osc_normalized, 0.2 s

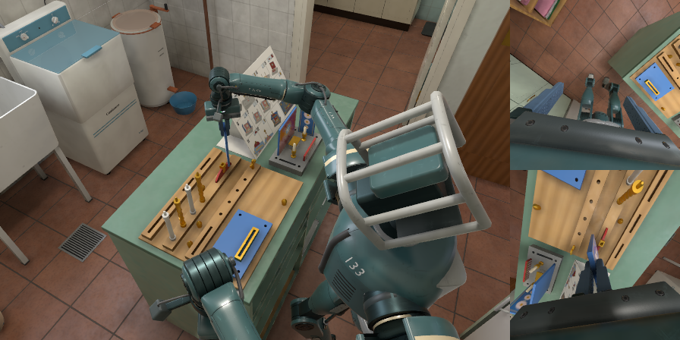R 391 -553 250, -1 1 -100, 99 11 -1, 7. L 391 145 400, 0 0 -100, 0 -100 0, 110. Base. Camera 331 391 1108, -3 -66 -75, -100 5 -1

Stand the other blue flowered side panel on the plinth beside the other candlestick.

[-0.212, -0.053, -0.004, 0.010, 0.006, 0.212, 1.00, 0.000, 0.000, 0.000, 0.000, 0.000, 0.000, -1.00, 0.000, 0.000, 0.000]
